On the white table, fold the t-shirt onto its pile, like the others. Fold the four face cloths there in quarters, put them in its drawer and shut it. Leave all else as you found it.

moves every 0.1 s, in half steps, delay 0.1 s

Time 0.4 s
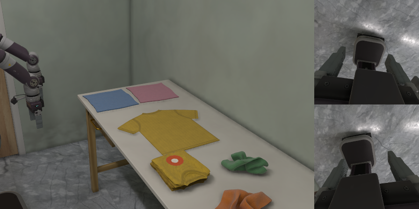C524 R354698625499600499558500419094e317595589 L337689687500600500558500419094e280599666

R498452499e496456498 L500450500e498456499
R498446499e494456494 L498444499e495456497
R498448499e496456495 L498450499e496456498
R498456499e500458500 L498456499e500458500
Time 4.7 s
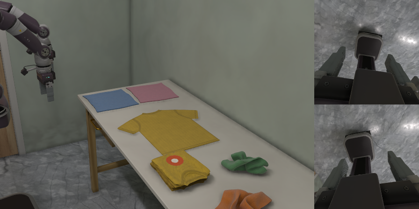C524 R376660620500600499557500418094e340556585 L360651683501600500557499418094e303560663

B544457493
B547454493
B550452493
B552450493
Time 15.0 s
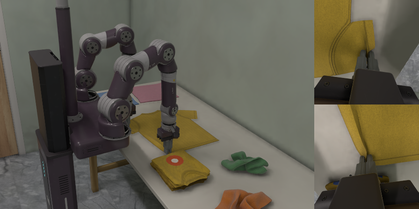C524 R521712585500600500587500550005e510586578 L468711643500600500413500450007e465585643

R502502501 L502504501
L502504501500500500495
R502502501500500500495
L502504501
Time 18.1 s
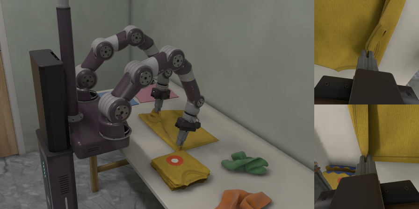C524 R535705593470594483581535547004e520594581 L510697667485598491415482451004e476589652

R505512503496500507500 L524542514498500503500
R505512503496500507500 L519542511
L510526506
hold
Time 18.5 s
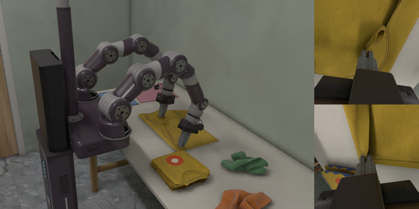C524 R537708594464591479579541546004e523600583 L515706670482598490415479451004e482600656

hold
L497498498
hold
R500500500500500500511 L500498500500500500511
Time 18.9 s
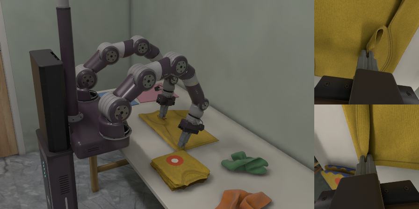C524 R537708594464591479579542546004e523600583 L516708670483598490415480451004e483601656

R503498502503500495500 L503498502501500498500
R509496505507500488514 L509498505503500495525
R510494506509500484500 L512496507505500491500
R512494507510500483515 L512496507505500491540
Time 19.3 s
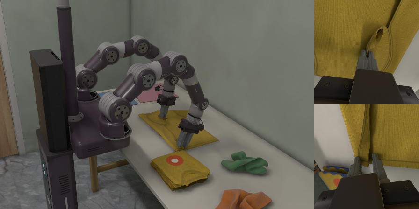C524 R538708595469593482581536547030e522597582 L517708671485598491415482450004e483601656

R512496507510500483500 L512498507505502491500
R514496508509500484500 L511498509505500491500
R516496512510500483500 L515496511505500491500
R518496513510500483500 L521496512505500491500
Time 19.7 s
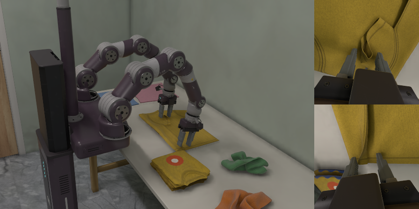C524 R541707596479597488584524549045e520594581 L520707673490599494414489450044e482600656

R523496513510500483500 L524496514505500491500
R523496513510500483500 L526496515505500491500
R523494513511500481500 L526496515505500491500
R523492513510500483497 L524492514505500491497
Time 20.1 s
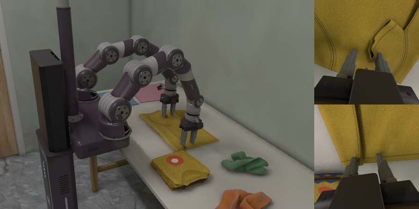C524 R546707599493600496586508550045e518591580 L526707676497600498413496450044e483601656

R529470514507500488500 L519472511
R535444515503500495496 L512446507502500497497
R540430515 L509430505
R540430515 L507430504
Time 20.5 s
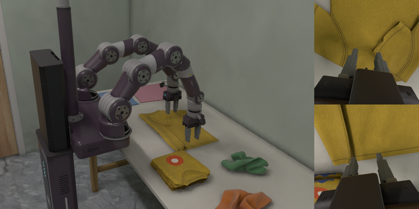C524 R553699603501600500587500550045e516587578 L530699678501600500413501450040e481596655

R525456509 L505454503
R510482503
R500498500
hold
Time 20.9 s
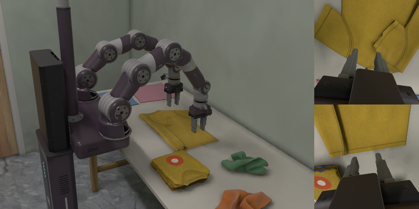C524 R558692604500600500587500550041e516585577 L531692679501600500413501450040e480593655

hold
hold
B503500500
B513500500
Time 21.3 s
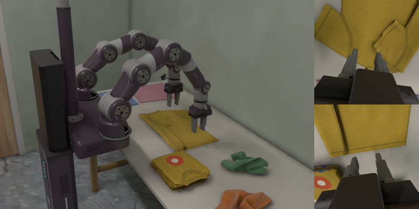C524 R558692604500600500587500550041e516585577 L531692679501600500413501450040e480594655

B528500500
B540500500
B547500500
B548500500
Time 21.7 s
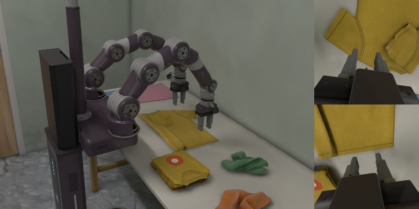C524 R571692612500600500587500550041e530586585 L544692687500600500413500450040e493594662

B542500500
B530500500
B514500500
hold
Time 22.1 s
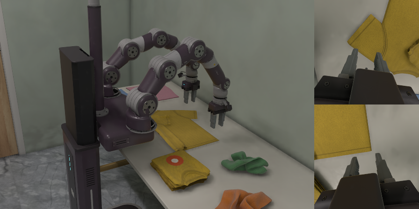C524 R583692619500600499587500550041e541585591 L557692693500600500413500450040e504593668

hold
hold
hold
hold
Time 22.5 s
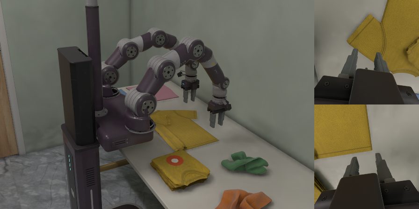C524 R582692618500600500587500550041e541585591 L555692693500600500413500450040e505594669

hold
hold
hold
hold
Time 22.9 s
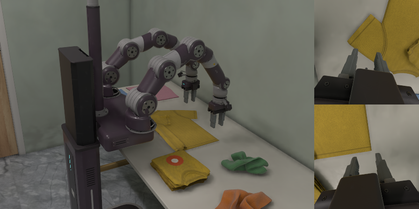C524 R582692618500600500587500550041e541585591 L556692693501600500413501450040e505594669

hold
R497516498500500500497 L505516503
R493534496500500500496 L513534505500500500497
R490544497 L515544506
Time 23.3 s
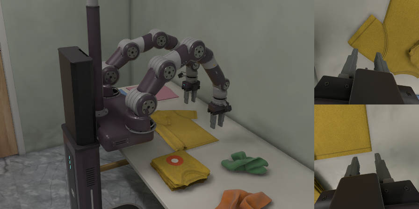C524 R582694618500600500587500550037e542586592 L557694693500600500413500450038e505595669

R492542498 L517542507
R490542497 L515542506
R491538495 L516538504
R495524497502500501497 L508524502
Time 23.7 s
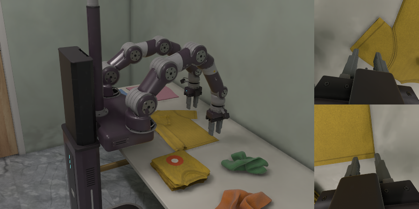C524 R580705618500600499587500550037e544593594 L561705695500600500413500450037e510606671

hold
L498498499
L498496499500500500500
L498498499
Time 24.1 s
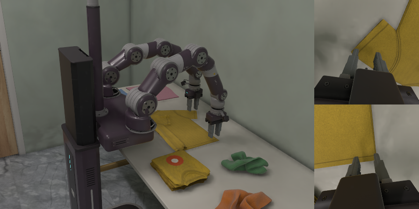C524 R580706617499600500587500550034e545593594 L561706695500600500413500450037e511607671

hold
L498500499
R498506499 L498506499
R498514499 L498514499
R500518500 L500518500
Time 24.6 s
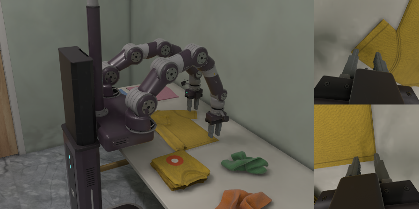C524 R580706618499600500587500550034e545594594 L561707695500600500413500450037e511608671

R500518500 L499518502
R498518499 L497518501
R498518499 L498516499
L498508499500500500497
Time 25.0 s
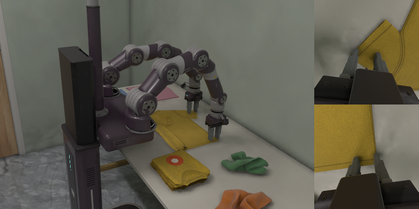C524 R580711618499600500587501550034e547598595 L561711696500600500413500450037e512611672

L498508499500500500496
R500504500
L497508498499500502503
hold
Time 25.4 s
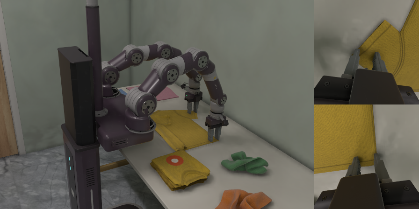C524 R580712618499600500587501550034e547598595 L562711696501600500413501450033e512611672

hold
R495504497501500498495 L493508496500500500494
R491504495501500498490 L488508493500500500490
R490504494 L486508492
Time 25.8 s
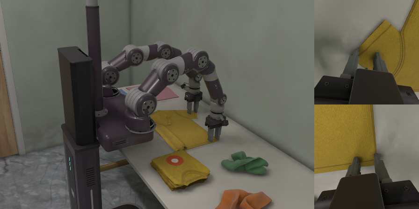C524 R580712617500600500587500550024e547597595 L561711695501600500413501450025e511610672

R491504495500500500493 L488508493499500502492
R490504494 L488508493
R491504495500500500495 L488508493499500502494
R491504495 L488508493
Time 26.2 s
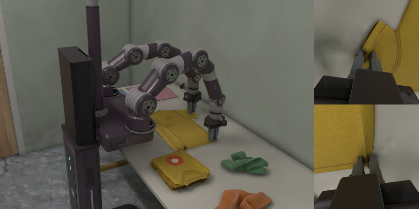C524 R579712617500600500587500550016e546597595 L560711695501600500413501450017e511609672

R491504495500500500496 L488508493501500503496
hold
R493504496 L490508494
hold
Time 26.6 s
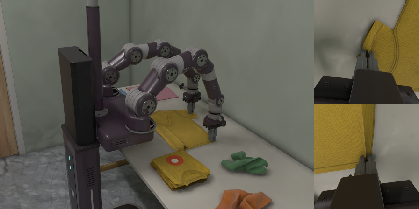C524 R578712616501600500587499550006e546596595 L559711694501600501413501450007e511608671

L493508496499500502495
hold
hold
hold
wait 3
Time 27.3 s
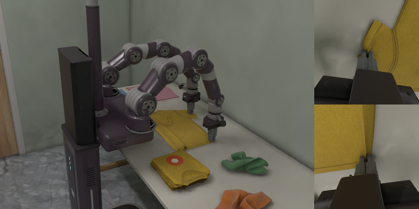C524 R578712616501600500587499550006e546596595 L558711694501600501413501450004e511608671

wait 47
R493494496502500497500 L486484492501500498500
R490484494504500493500 L477460487504500493500
R487478495506500490500 L472446484506500490500
R488480493506500490500 L467448481505500491500
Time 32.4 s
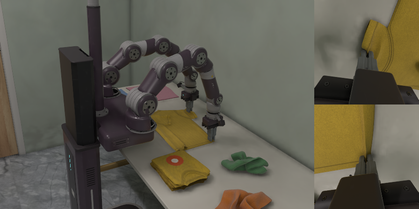C524 R576709615505600503587494550006e543592593 L555705692506600503414506450004e506599669

R488482493506500490500 L465454480505500491500
R488484493508500491500 L465458480505502491500
R488486493506500490500 L462462478506502490500
R486488492506500490500 L456466476506500490500
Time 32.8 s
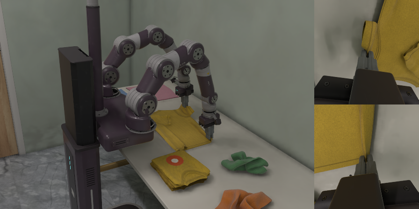C524 R574706614513599507586485549006e540588591 L548696688513599507414515451003e498586664

R484490491506500490500 L453470474505500491500
R484490491506500490500 L451474473505500491500
R484490491505500491500 L451480473505500491500
R483492490505500491500 L449488472505500491500
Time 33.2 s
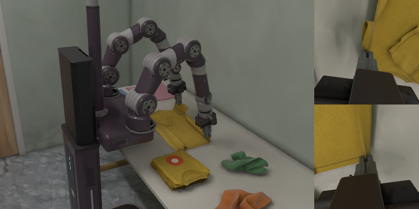C524 R571704613519598511584478549006e537585590 L539691683520597511416522451003e491579661

R483494490506500490500 L449494472507500492500
R483496490506500490500 L449498472506500490500
R483498490506500490500 L452504471506500490500
R483502490506500490500 L454510472506500490500
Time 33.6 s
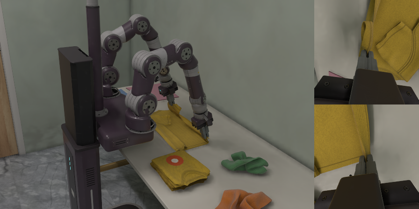C524 R568704611526595515583470548006e528587584 L528690677527595515417531453003e483575656

R483504490506500490495 L455516475505500491500
R483506490505500491500e472518480 L465516480504500493500e451524477
R490504494503500495500 L483510490
Re491504495 L495504497
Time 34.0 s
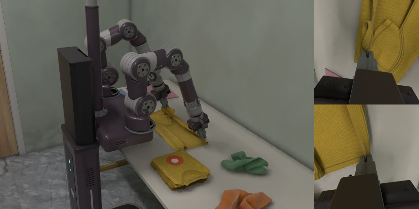C524 R565705609533593519580462546004e518591577 L520693673533593518419538454003e468581649

hold
R498500499
hold
hold
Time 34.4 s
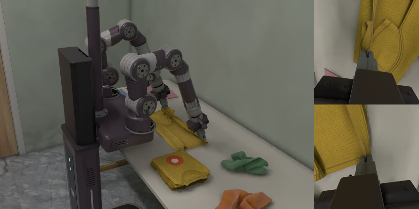C524 R565705609533592519580462546004e517592577 L521693673532593518419537454003e468580649

hold
hold
R495502497498500503500 L486510492495500509500
R491506495496500507500 L474522485490500517500
R490508494495500509500 L472528484487498523500
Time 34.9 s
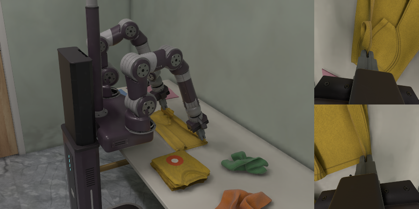C524 R564705609531594518581465547004e519591578 L518695671527595515417531453003e473579651

R491508495495500509500 L472528484487498523500
R492508498496500507500 L474528485487500523500
R492508498497500505500 L476530486487500523500
R495506497497500505500 L481526489489500519500
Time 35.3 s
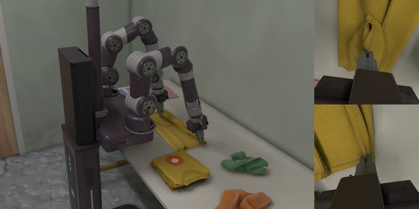C524 R562707608526596515583470548004e523590582 L513702668510599506414511450003e490577658

R496504495 L486520492492500514500
R495504497498500503500 L489516496494500510500
R497502498 L490514494495500509500
R498502499499500502500 L494508494495500504500
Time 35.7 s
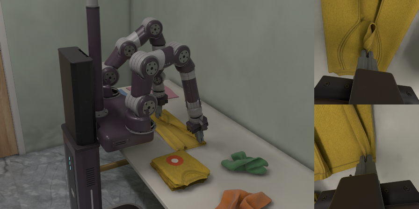C524 R562708608523596513584473548004e525589583 L510706667501600502414502450003e498579661

R498500499
hold
hold
R495498497496500507511 L492498498496500507511
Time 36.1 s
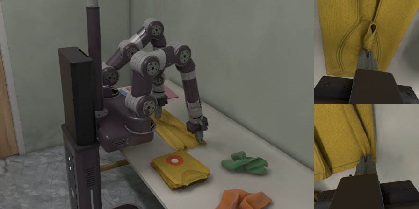C524 R562708608523597513584474548004e526589584 L510706667501600501414501450003e500580662

R490498494493500512525 L488500493491500511526e503504506
R488498493492500514500 L488500493491500511500
R483500490490500513500 L487496486490500510500
R488496493495500509500 L491490491
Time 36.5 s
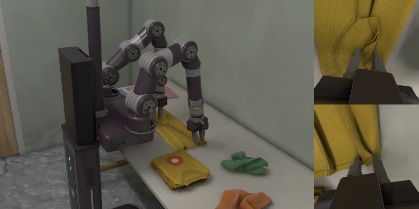C524 R560708606514599508586484549029e535584590 L507706665493600496414492450029e500581663

R493502496498500503500
hold
R498498499e497500498
Re498500499
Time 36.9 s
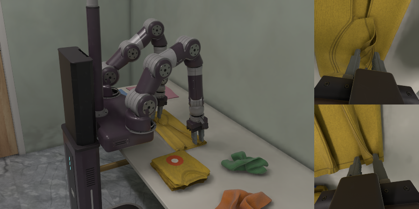C524 R559708606512599507586486549029e536584591 L507706665492600495414491450029e500581663

R498498499500500500515e500500500 L498498499499500502514
R496498495497500505500e501500498 L495498497498500503500
R488498493493500512500e508500502 L488500493495500509500
R480496491492500514500e512496507 L481498489494500510500e507504504
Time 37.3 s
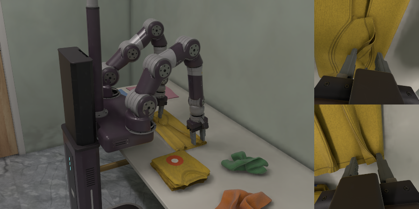C524 R559708605510599505586489549044e536584591 L506706665490599494414489450043e500581663

R476496489494500510500 L476498486494500510500e502502501
R474498485495500509500 L472498484494500510500
R472496484496500511500 L472494484494500510500
R474496485494500510500 L472496484494500510500
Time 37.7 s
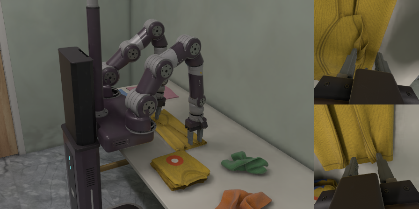C524 R553707603500600500587499550044e537583591 L501706661481598489416479451043e500581663

R474496485494500510500 L472494484494500510500
R479470488 L473472494
R487438490 L478444506501500498500
R491418492 L480428512504500493500
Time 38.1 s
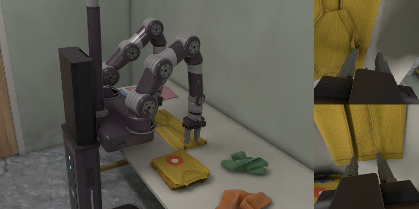C524 R549703600496600498587505550044e535581590 L496702660477596487417474452043e499580663

R491418492 L481426514505500491500
R494444494 L487450511
L495478504e475486491
L502496501
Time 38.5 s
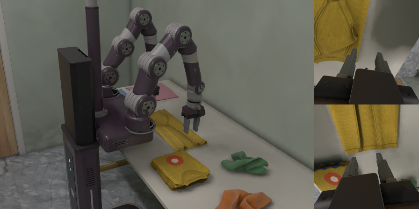C524 R548690599496600498587504550044e526570583 L493690662482598489415479451043e485568660

hold
hold
hold
hold
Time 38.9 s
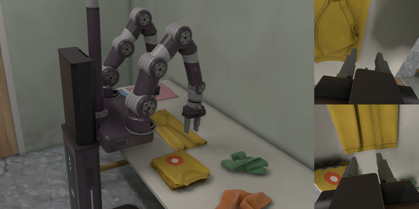C524 R548690599496600498587505550044e526570583 L493690663481598489416479451043e484568659

R498498499
hold
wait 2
R498498499 B494501500
B482504500
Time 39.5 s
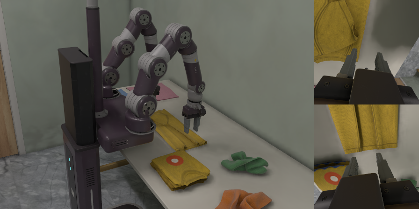C524 R548690599496600498587505550044e525570583 L493690663481598489416479451043e484568659

L495498497501500498500 B467507500
B454510500
B446512500
B442513500
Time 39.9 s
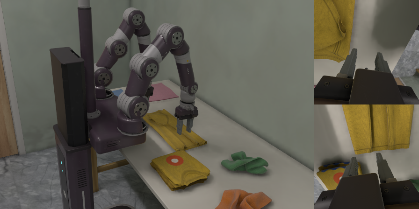C524 R536690595496600498587505550044e513570579 L482690659482598490416479451043e472567655

L501500503 B445512500
B451511500
B463508500
B476505500
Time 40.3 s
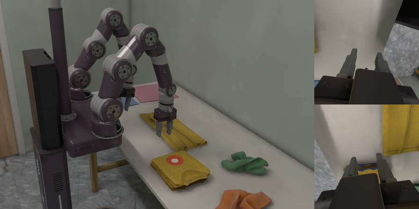C524 R511690588496600498587505550044e487570571 L456690652482598490415479451043e446568648

hold
hold
hold
hold
